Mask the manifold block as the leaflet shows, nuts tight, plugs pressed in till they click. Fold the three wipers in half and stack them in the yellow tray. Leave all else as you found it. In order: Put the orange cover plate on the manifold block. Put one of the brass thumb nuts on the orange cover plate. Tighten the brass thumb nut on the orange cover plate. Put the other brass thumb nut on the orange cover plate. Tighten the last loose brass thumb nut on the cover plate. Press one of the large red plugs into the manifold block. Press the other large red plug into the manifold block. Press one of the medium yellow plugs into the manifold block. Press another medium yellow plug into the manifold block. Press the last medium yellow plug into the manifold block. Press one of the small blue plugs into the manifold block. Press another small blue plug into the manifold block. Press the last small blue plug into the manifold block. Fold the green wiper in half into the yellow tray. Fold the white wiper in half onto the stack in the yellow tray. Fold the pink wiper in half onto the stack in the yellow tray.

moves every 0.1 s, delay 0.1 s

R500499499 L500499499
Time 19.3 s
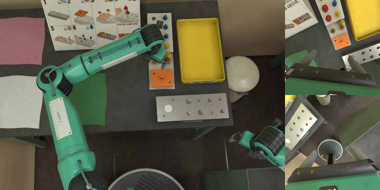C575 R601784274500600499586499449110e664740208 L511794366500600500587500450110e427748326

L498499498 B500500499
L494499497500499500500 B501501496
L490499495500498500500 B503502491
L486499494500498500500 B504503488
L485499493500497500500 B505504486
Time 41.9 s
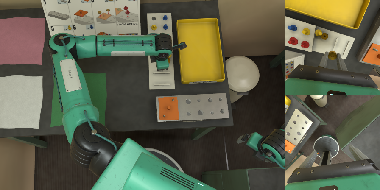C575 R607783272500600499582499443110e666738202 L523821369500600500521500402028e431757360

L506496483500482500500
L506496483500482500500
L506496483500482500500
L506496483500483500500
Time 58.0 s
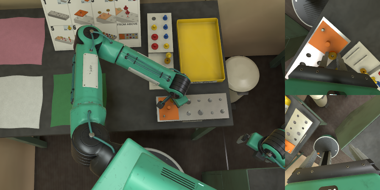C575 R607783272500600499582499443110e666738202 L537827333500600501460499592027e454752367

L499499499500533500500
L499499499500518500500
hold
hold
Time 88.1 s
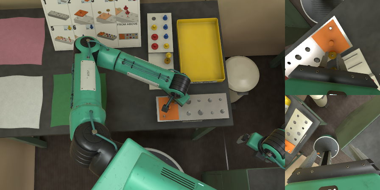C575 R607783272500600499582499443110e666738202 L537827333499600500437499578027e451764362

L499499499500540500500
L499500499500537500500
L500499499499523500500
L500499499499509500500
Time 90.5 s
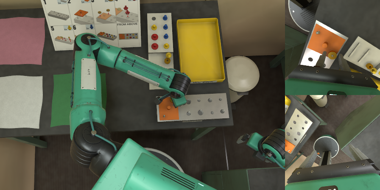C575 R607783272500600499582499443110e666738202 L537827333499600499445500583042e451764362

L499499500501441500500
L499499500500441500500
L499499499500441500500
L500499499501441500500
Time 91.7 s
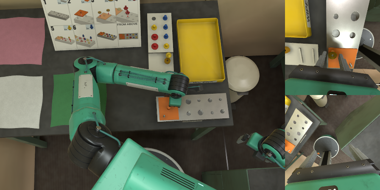C575 R607783272500600499582499443110e666738202 L537827332501600500505500400042e447786348

hold
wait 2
L499500500500500500500
hold
L499499499
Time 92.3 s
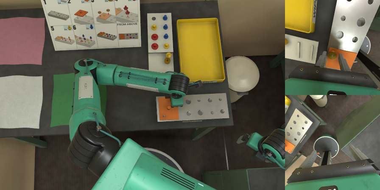C575 R607783272500600499582499443110e666738202 L537827333500600500510500401042e447787348

hold
L499499499500500500494
hold
L499499500500500500494
hold
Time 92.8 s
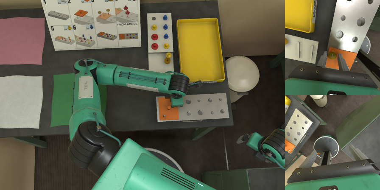C575 R607783272500600499582499443110e666738202 L537827333500600500510500401030e447787348

L499500499500500500494
L499500499
hold
hold
L499500499500500500494
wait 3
L499499499500509500500
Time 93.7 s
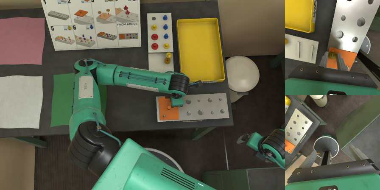C575 R607783272500600499582499443110e666738202 L537827333500600500510500401028e447787348

L499499499500525500500
L500499499500536500500
L500499499500540499504
L499499499500540499500
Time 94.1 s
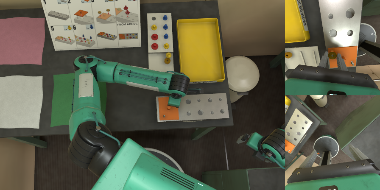C575 R607783272500600499582499443110e666738202 L538827332500600500464500407029e448782352

L498499500500539500500
L499499500500539500504
L499499499500540500500
L499499499500540500504
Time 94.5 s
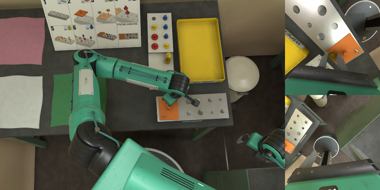C575 R607783272500600499582499443110e666738202 L537827332500600500418500443030e448777355

L499499500500484500500
hold
hold
hold
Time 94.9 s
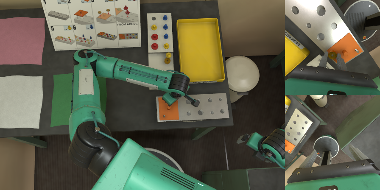C575 R607783272500600499582499443110e666738202 L537827333500600500426500433029e448778354

hold
L499499499500500500513
hold
hold
hold
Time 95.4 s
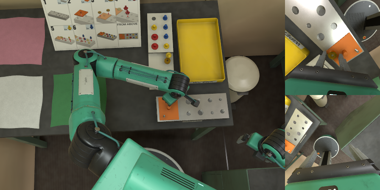C575 R607783272500600499582499443110e666738202 L537827332500600499426500433042e448778354

hold
L500500500500490500500
L500500500500471500500
L499499499500458500500
L499499499500455500500
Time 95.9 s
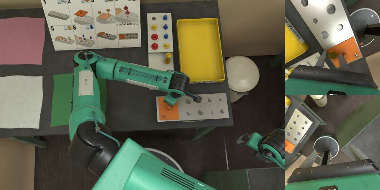C575 R607783272500600499582499443110e666738202 L537827333500600499456500410042e447781352

L499499499500465500500
L499500500501483500500
hold
hold
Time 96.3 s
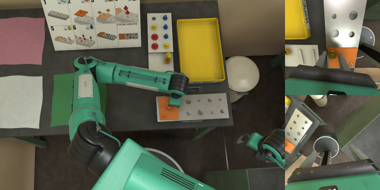C575 R607783272500600499582499443110e666738202 L537827333501600500487500401042e447784350

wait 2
L499499499500500500460
L499499499500500500460
L500499499500500500470
hold
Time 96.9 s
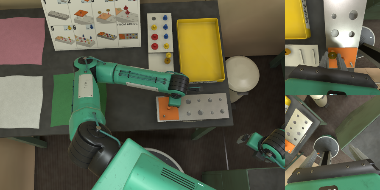C575 R607783272500600499582499443110e666738202 L537827333500600500487500401029e447784350

hold
hold
L499499500
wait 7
L499499499500503500500
L499499499500507500500
L499499499500510500500
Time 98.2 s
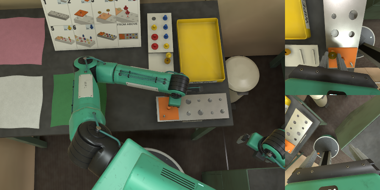C575 R607783272500600499582499443110e666738202 L537827333500600500484500401029e447784350

L499499499500511500500
L499499499500511500500
L500499499500511500500
L500499499500511500500
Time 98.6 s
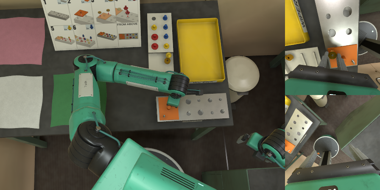C575 R607783272500600499582499443110e666738202 L537827333500600500469500405028e447783351

L499499499499511500500
L499499500499511500500
L499499500500510499500
L499499500500510499500
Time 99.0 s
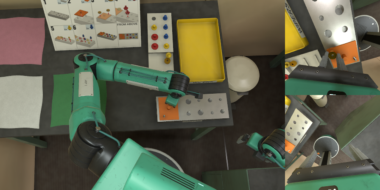C575 R607783272500600499582499443110e666738202 L537827333500600499453499412027e447781352

L499499500500511500500
L499499499501511500500
L499499499501512500500
L499499499500512500500
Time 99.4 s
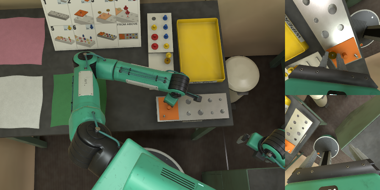C575 R607783272500600499582499443110e666738202 L537827333500600500441500420027e447780353

L499499499500510500500
L499499499500508500500
L500499499500506500500
L500499499500505500500
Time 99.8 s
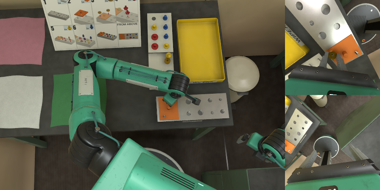C575 R607783272500600499582499443110e666738202 L537827333500600500431500427028e448779354

L499499499500499500500
hold
hold
hold
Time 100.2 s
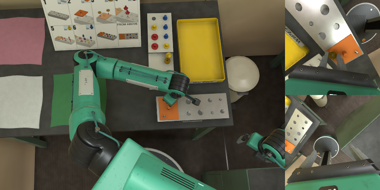C575 R607783272500600499582499443110e666738202 L537827333500600500432500427028e447779354

hold
L499499500500500500515
hold
hold
hold
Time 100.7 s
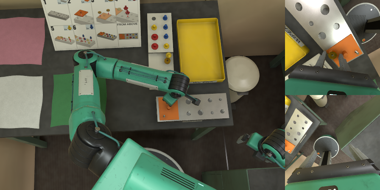C575 R607783272500600499582499443110e666738202 L537827333500600500432500427043e447779354

hold
L499498499
L499495499
L499491499
L499488499
L499487499
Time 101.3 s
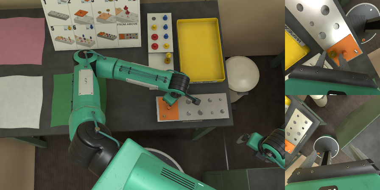C575 R607783272500600499582499443110e666738202 L537824333500600500432500427043e448778355

L499488500
L499490500
L499493499
hold
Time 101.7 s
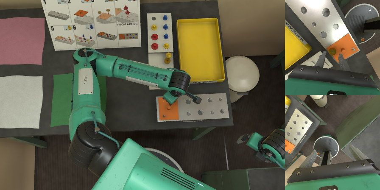C575 R607783272500600499582499443110e666738202 L537820333500600500432500427043e448776356

hold
hold
L500499501501498500485
L500499503501496499500
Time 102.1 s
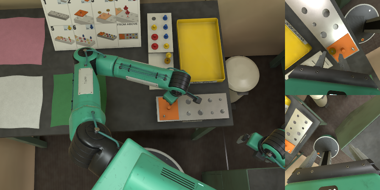C575 R607783272500600499582499443110e666738202 L537819333500600500433500426037e448776356

L500499506501492497500
L499500508501488496500
L499500510501484496500
L500499512502482496500
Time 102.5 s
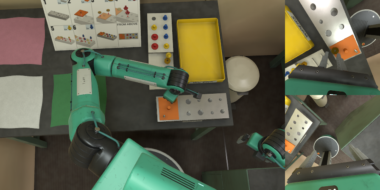C575 R607783272500600499582499443110e666738202 L537819336505600502446505416028e445777355

L500499512502482495500
L500499513502482495500
L500499513502481495500
L500499513502481495500
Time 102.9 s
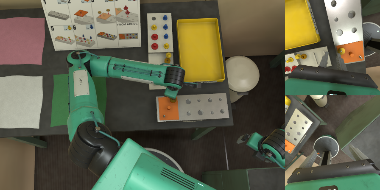C575 R607783272500600499582499443110e666738202 L538819342511599507473510404028e442778353

L500499512502482495500
L500499513502482495500
L499499513502482495500
L499499513502482495500
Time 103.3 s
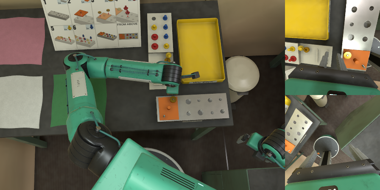C575 R607783272500600499582499443110e666738202 L538819348515598514501514401028e439780351

L499500513502481495500
L500499513502481495500
L499499512502482495500
L499499513503482495500
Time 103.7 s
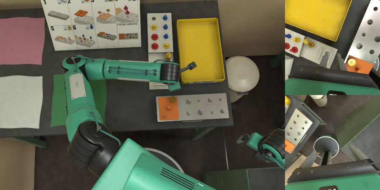C575 R607783272500600499582499443110e666738202 L538819354518596521530515406028e437782349

L499499513503482495500
L499499513502482495500
L499498513502481495500
L499499513502481496500
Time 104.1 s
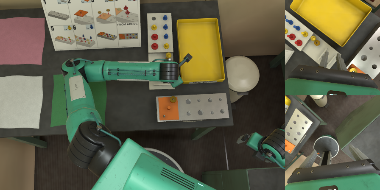C575 R607783272500600499582499443110e666738202 L538819361518594530557515419028e437785347

L499499513502482495500
L499499513502482495500
L498498512502482495500e505504498
L498499512502482495500
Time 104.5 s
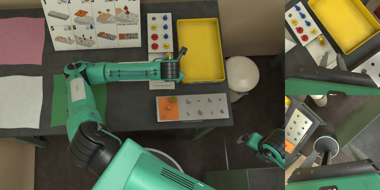C575 R607783272500600499582499443110e666738202 L537819366515592537578512438028e438787345

L498499513502481495500
L498499513502481495500
L498498512502482495500
L498499510502482496500
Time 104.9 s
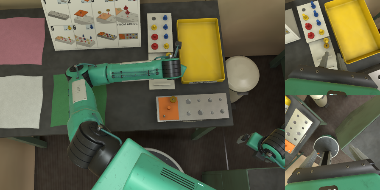C575 R607783272500600499582499443110e666738202 L537818372511590543593507463028e441790343

L498500509502482496500
L498502508502482495500
L497506514503483496500
L497511520504484498500
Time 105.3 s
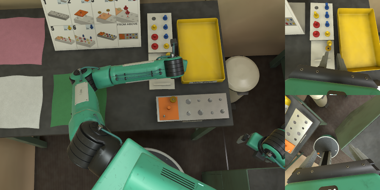C575 R607783272500600499582499443110e666738202 L536820377504588548599501490028e444794341

L497517520504486499500
L496520517505489500500e506504497
L497516511504492500500e505503498
L498510506502495499500e504503498
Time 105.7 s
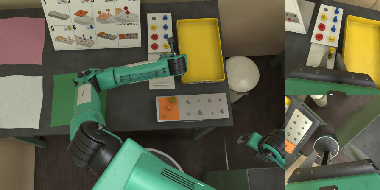C575 R607783272500600499582499443110e666738202 L535828385496585553600500507028e447796339

L498505503501497500500
hold
hold
L499500499
L499501500501498500500
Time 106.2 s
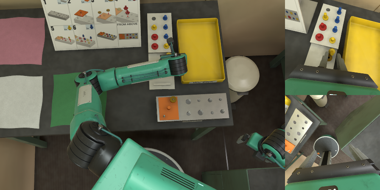C575 R607783272500600499582499443110e666738202 L535829386494584554600500510028e448797339

L499504501502496500500
L499506502502495500500
L499508502502496500500
L499508504
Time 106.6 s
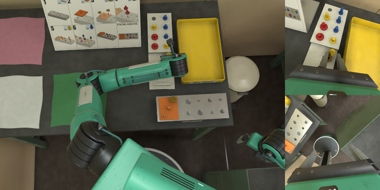C575 R607783272500600499582499443110e666738202 L535832387491583555599500516028e450798338

L498507504
L498505504
L499504503
L499502502
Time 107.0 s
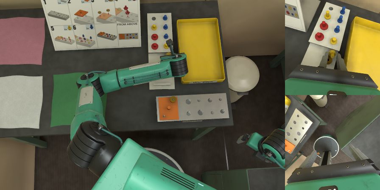C575 R607783272500600499582499443110e666738202 L534835389491582556599500516028e450799337

hold
hold
hold
L499500499500500499472
hold
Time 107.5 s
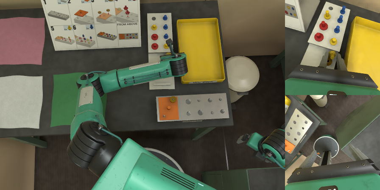C575 R607783272500600499582499443110e666738202 L534835389491582556599500516027e449799337

hold
hold
hold
hold
L499495500
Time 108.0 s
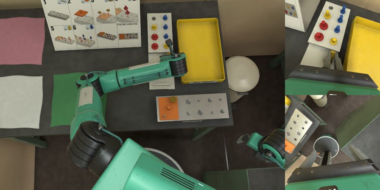C575 R607783272500600499582499443110e666738202 L534836389491583556599499516011e449799337

L499490500
L499483499
L499478500500499500500
L499475503500498500500e505492509
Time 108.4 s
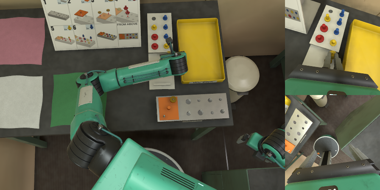C575 R607783272500600499582499443110e666738202 L534829389491583556599499517011e449797339

L498477506498496499500
L497484507496491497500
L497492506495487495500
L496496507494486495500
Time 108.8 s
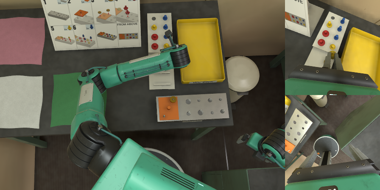C575 R607783272500600499582499443110e666738202 L533822392488586550596496529011e453796341

L496496510494486495500
L496496511494486494500
L496496511494486494500
L497496510494486495500
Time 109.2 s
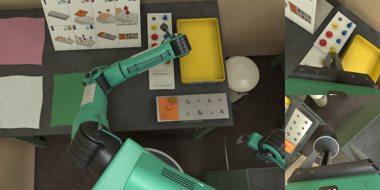C575 R607783272500600499582499443110e666738202 L532821397486591539586492550011e458797341

L496496510494485495500
L496496510494485494500e511497504
L497496510495486494500
L497495511495486495500
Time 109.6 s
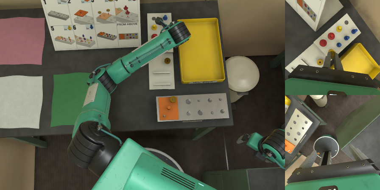C575 R607783272500600499582499443110e666738202 L531820402487595527572491568011e462796342

L497495510494486495500
L497495510494486494500
L497496510494486494500
L497496510494486495500
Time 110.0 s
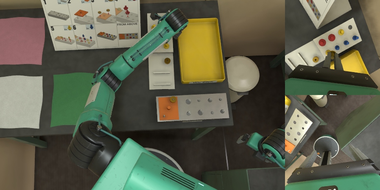C575 R607783272500600499582499443110e666738202 L530818407490598515555493583011e467795343

L497496510494486495500
L497496511494486495500
L497497511495486495500
L496497513496486495500
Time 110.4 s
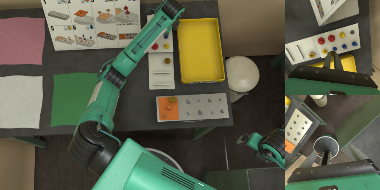C575 R607783272500600499582499443110e666738202 L529817412496600504535497594011e472793344

L494497517496487496500
L492498523498488498500
L490499528500489499500
L488500531501490500500
